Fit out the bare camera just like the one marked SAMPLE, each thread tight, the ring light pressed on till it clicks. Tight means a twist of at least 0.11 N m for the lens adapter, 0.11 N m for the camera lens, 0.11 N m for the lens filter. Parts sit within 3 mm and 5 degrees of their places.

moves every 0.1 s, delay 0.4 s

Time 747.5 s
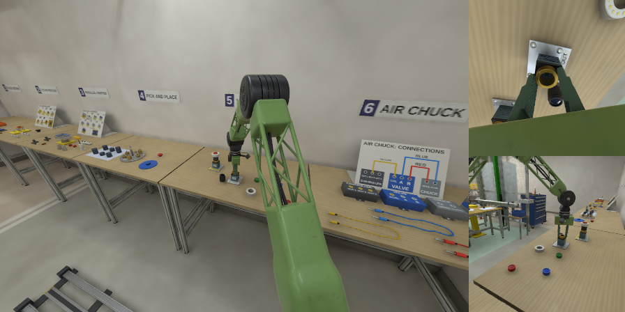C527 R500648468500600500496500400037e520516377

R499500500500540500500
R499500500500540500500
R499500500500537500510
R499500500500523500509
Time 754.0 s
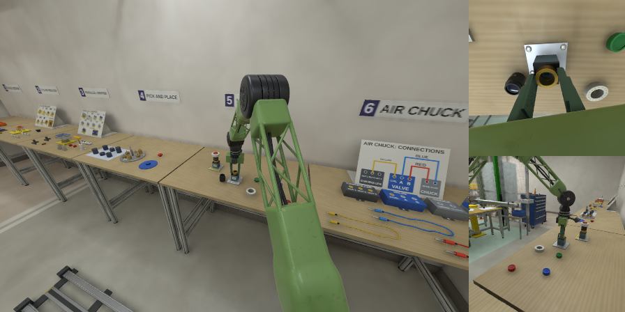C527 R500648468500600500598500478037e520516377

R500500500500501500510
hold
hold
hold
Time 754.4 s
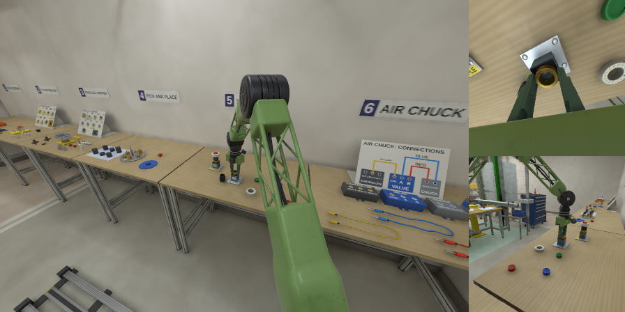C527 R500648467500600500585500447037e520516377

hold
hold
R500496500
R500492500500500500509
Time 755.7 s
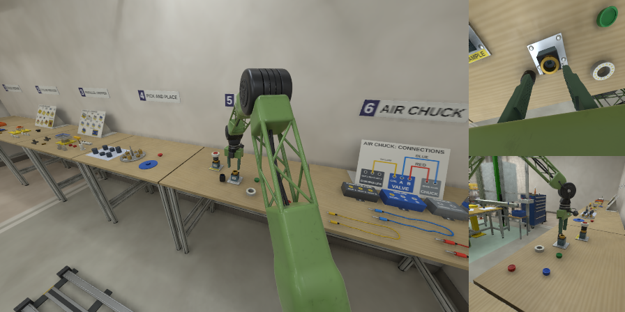C527 R496637467500600500595500469056e519512372

R481511498500460500500
R482512498500461500500
R483512498500461500500
R485512499500460500500
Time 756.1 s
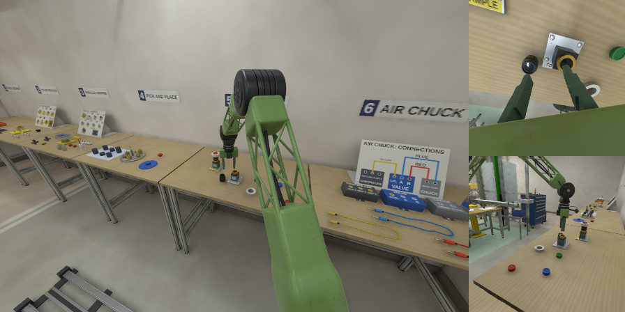C527 R487639466500600500596500529056e514514373

R489512499500462500500
R494509499500471500500
R498506500500481500500
R500502500500490500500
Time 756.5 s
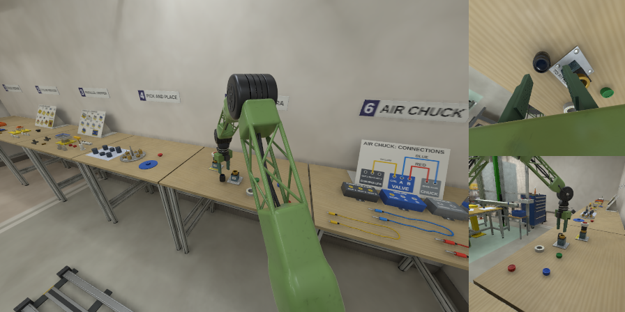C527 R481644465500600500568500573056e511516374

R500501500
hold
hold
R500504500
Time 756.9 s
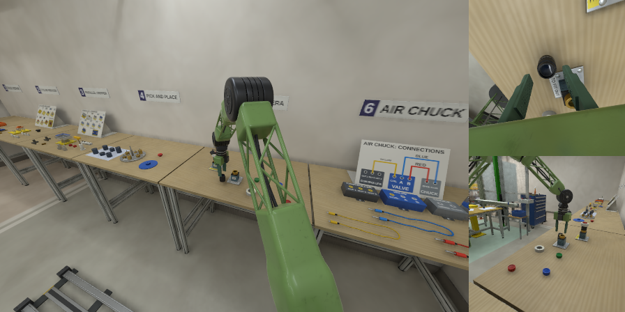C527 R479647465500600500536500593056e509518375

R500508500
R500514501
R500518500
R500519500
R499516500
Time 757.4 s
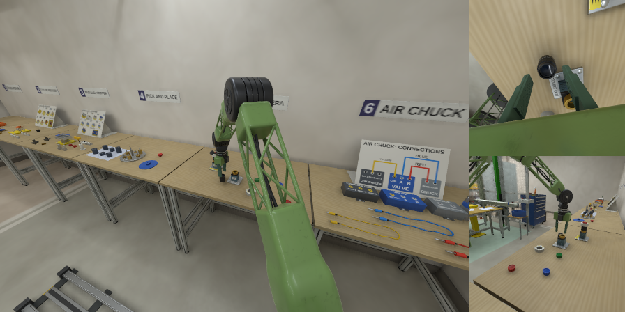C527 R479648465500600500535500594056e508518376

R500511500
R500507500
R500503500
hold
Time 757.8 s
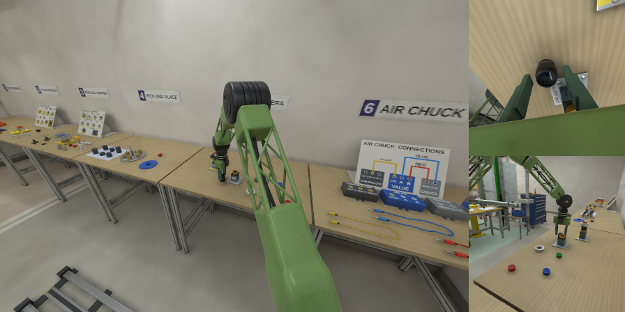C527 R479655465500600500535500594056e508521379

R500500500500500500472
hold
hold
hold
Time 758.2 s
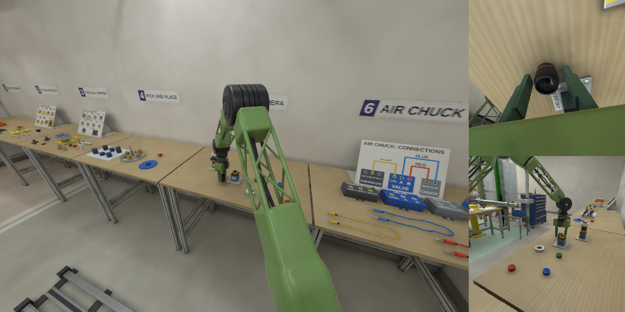C527 R478658465500600500535500594056e507523380

hold
hold
hold
hold
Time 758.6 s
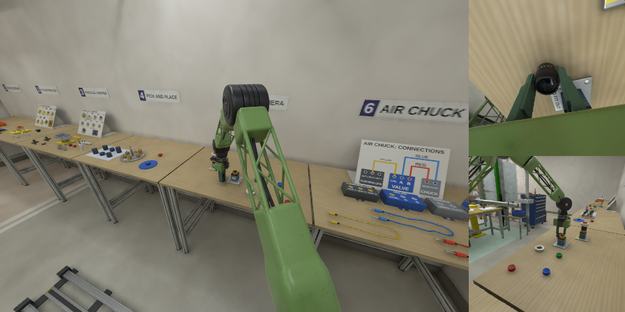C527 R478658465500600500535500594039e507523380

R500495500500492500500
R500490500500483500500
R501482500500474500500
R502476500500466500500
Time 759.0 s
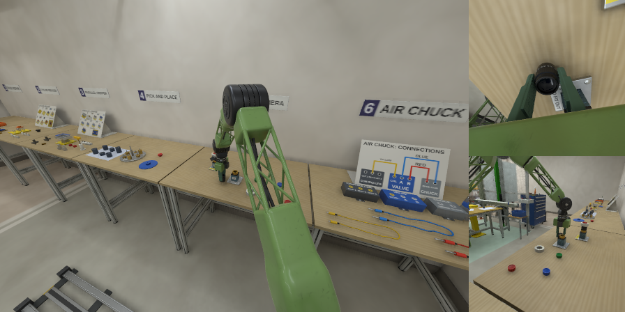C527 R478658465500600500535500594038e507523380

R504473500500463500500
R507475500500463500500
R511477501500463500500
R515478502500463500500
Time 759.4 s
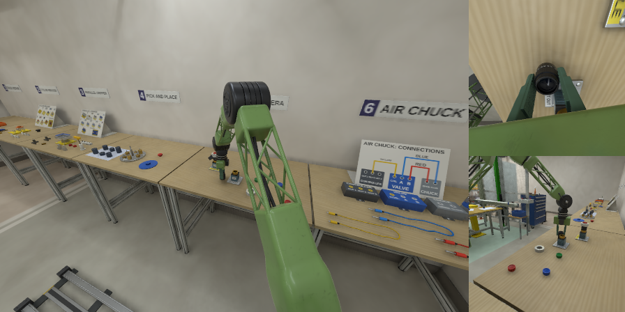C527 R479653465500600500505500600038e508521378

R520484502500463500500
R523489503500462500500
R524491502500462500500
R525494502500463500500
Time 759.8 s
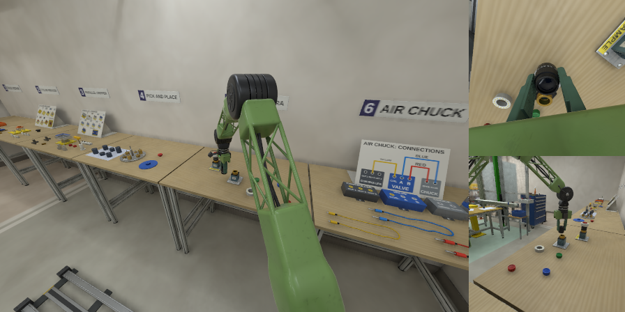C527 R483641466500600500445500583038e512515373

R523498502500463500500
R520500502500464499500
R513502502500472499500
R506503501500482500500
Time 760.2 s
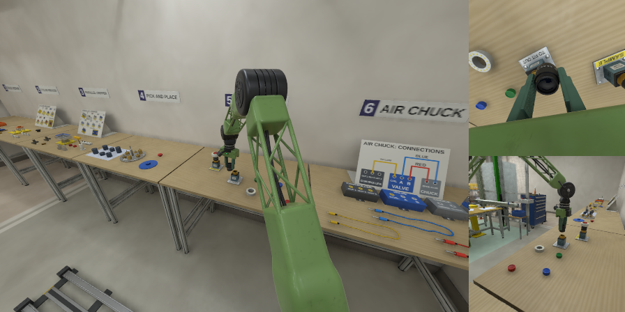C527 R494637467500600500408500540038e518512372

R501503500500491500500
R500501500
hold
hold
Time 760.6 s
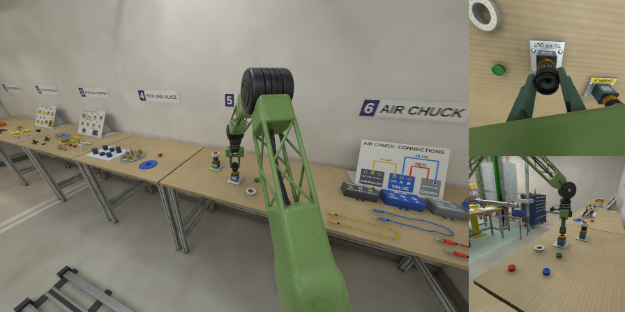C527 R500638468500600500400500502038e521512372

R500503500
R500505500
R501507500
R501506499500502500500
R500504500500516500500
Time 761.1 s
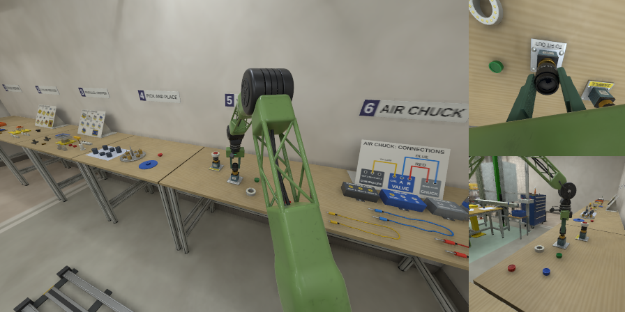C527 R500638468500600500400500497038e521513373

R500502500500532500500
R500502500500539500500
R500502500500540500500
R501502500500541500500
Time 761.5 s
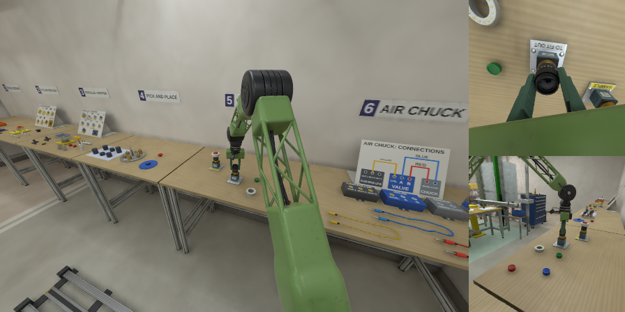C527 R500641468500600500400500501039e521513374

R501502500500541500500
R501502500500541500500
R500502500500540500500
R501502500500540500500
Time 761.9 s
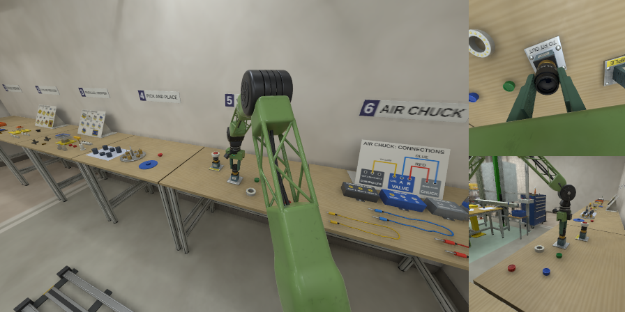C527 R500641468500600500417500555038e521513374

R501502500500541500500
R501502500500541500500
R501502500500540500500
R501502500500540500500
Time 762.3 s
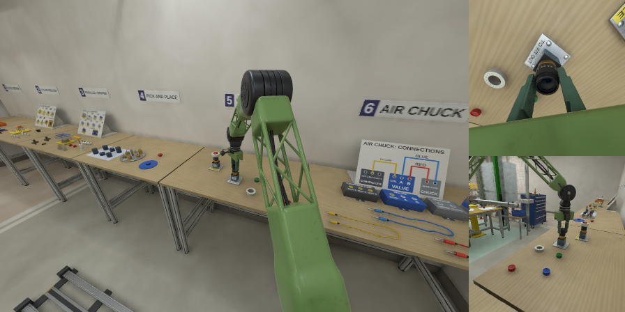C527 R500641468500600500463500593038e521513374

R501502500500541500500
R501502500500541500500
R501502500500541500500
R501502500500540500500
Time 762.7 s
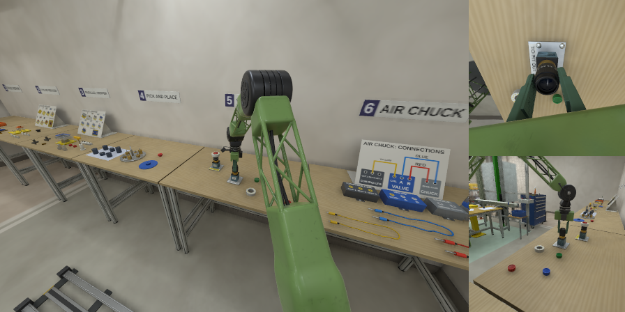C527 R500641468500600500522500598038e521513374

R501502500500540500500
R501502500500541500500
R501502500500541500500
R501501500500540500500
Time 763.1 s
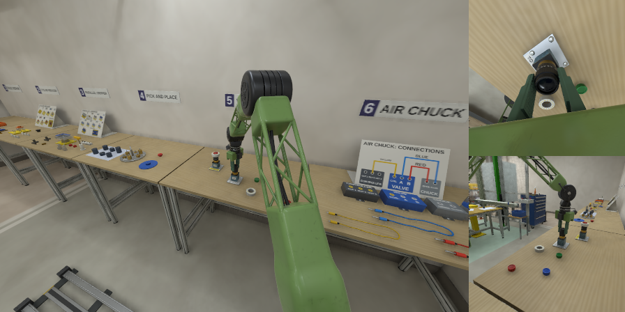C527 R500641468500600500574500567038e521514374

R501501500500540500500
R501501500500541500500
R500501500500541500500
R500501500500540500500
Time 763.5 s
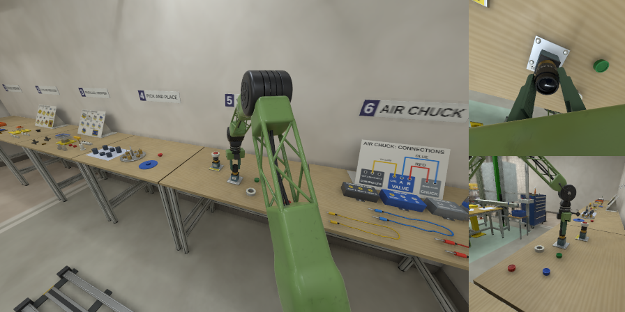C527 R500641468500600500599500514038e521514374

R500501500500540500500
R501501500500541500500
R501501500500541500500
R500501500500541500500
